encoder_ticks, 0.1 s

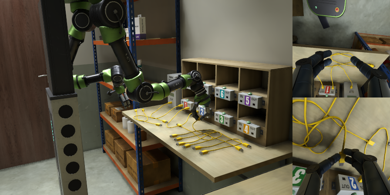R joints -10 16 84 -25 -81 -111, 599 -142 934, 2 22 -98, -57 81 17, 7, tips 0 -10 143, 12 14 146, -12 15 147. L joints -27 -35 135 -43 -104 -66, 284 218 977, 27 0 -96, 0 100 0, 46, tips 0 32 145, 12 -32 146, -12 -31 146. Torso joints 755. Base. Camera -244 -1295 1402, 40 89 -23, 91 -42 -5
1929,2227,2999,1765,1132,784,7,0,-10,143,12,14,146,-12,15,147,1735,1651,3588,1554,862,1294,46,0,32,145,12,-32,146,-12,-31,146,755,0,0,2048

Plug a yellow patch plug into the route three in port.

1969,2275,2929,1740,1065,964,0,0,16,128,12,-9,135,-12,-12,134,1735,1651,3588,1554,862,1294,47,0,33,145,12,-32,146,-12,-31,146,755,0,0,2048
